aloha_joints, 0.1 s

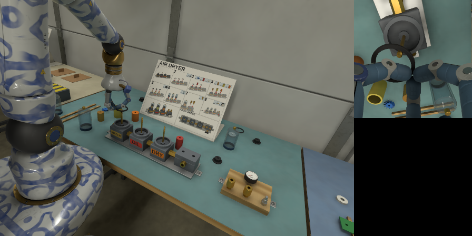R joints -11 2 0 126 0 52 -124, 378 61 131, 0 0 -100, -70 71 0, 3, tips 0 -11 132, 8 5 132, -7 5 132. Torso joints 508. Base. Camera -144 -449 510, 80 36 -48, 47 -87 13
[-0.197, 0.035, -0.005, 2.200, -0.002, 0.912, -2.157, 0.02, 0.000, -0.011, 0.132, 0.008, 0.005, 0.132, -0.007, 0.005, 0.132, 0.508, 0.000, 0.000, 0.000]

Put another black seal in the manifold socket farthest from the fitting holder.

[-0.196, 0.070, -0.004, 2.233, -0.002, 0.843, -2.157, 0.00, 0.000, -0.006, 0.129, 0.006, 0.000, 0.129, -0.006, 0.000, 0.130, 0.508, 0.000, 0.000, 0.000]
